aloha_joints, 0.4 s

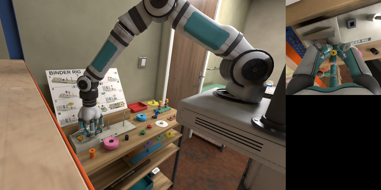R joints -37 52 90 0 37 -164, 523 352 65, -1 0 -100, -94 -35 1, 18, tips 0 -17 146, 16 -5 146, 10 13 147, -10 14 146, -16 -5 146. Torso joints 784. Base. Camera -32 563 458, 68 -66 -31, -68 -73 7
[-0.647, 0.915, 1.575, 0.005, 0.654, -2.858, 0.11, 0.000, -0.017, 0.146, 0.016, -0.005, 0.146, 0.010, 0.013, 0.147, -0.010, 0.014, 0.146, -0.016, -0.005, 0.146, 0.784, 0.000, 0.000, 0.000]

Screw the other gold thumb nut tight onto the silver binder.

[-0.646, 0.911, 1.582, 0.008, 0.644, -2.155, 0.02, 0.000, -0.006, 0.139, -0.002, 0.001, 0.135, -0.002, -0.001, 0.136, 0.001, -0.001, 0.136, 0.002, 0.000, 0.135, 0.784, 0.000, 0.000, 0.000]
